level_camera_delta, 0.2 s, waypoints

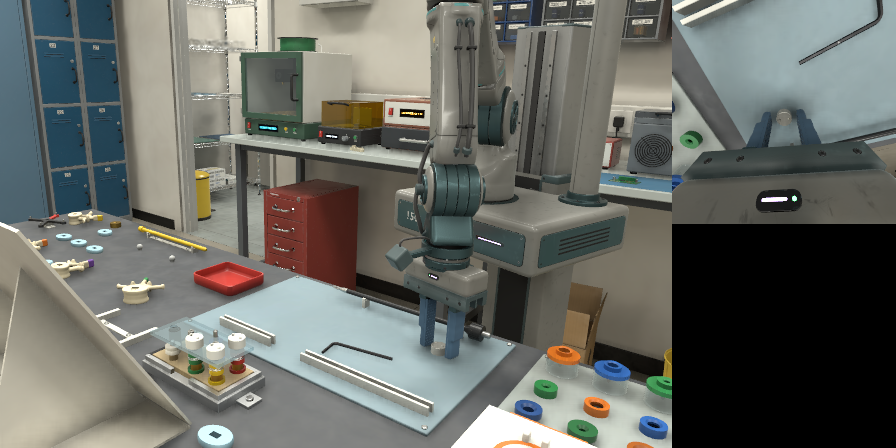R 155 370 704, -1 100 0, -63 0 78, 36. Camera 385, 0 27 96, 100 -2 0

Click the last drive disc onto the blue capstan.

R500500500500500500464
